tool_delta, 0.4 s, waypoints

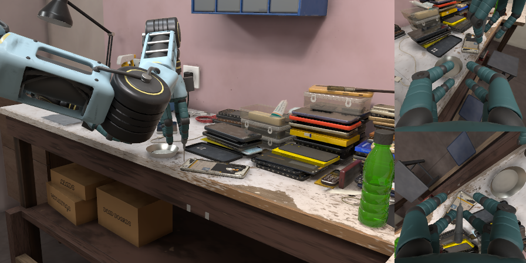R -45 271 935, 12 99 -1, -20 3 98, 44, tips 19 -30 131, 19 30 131, -19 11 130, -19 -13 131. L -156 293 1024, 89 42 -16, -17 0 -98, 20, tips 19 18 131, 19 -18 131, -19 -18 131, -19 18 131. Camera 1070, 0 27 96, 100 -1 0

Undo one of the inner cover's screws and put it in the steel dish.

R502501504500501500501i500500500m500484492r500517492 L500501500500500499499t500500499i500500499m500500499r500501499
